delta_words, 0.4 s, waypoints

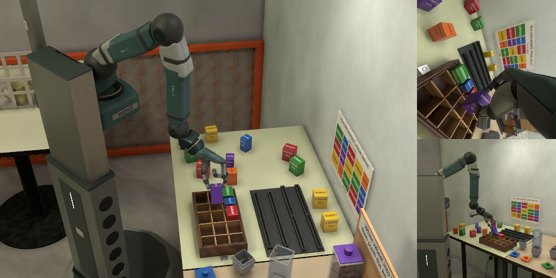R 7 1207 1333, 6 84 -54, 99 0 12, 21, tips 15 21 125, 15 72 125, 6 44 67. Base. Camera 1356, -1 60 80, 100 2 0

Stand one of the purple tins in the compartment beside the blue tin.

R right 8 down 16 away 11 tipaway 6 cw 1 tipleft 6 close 15t500505499i501495499m500500500 B500500500
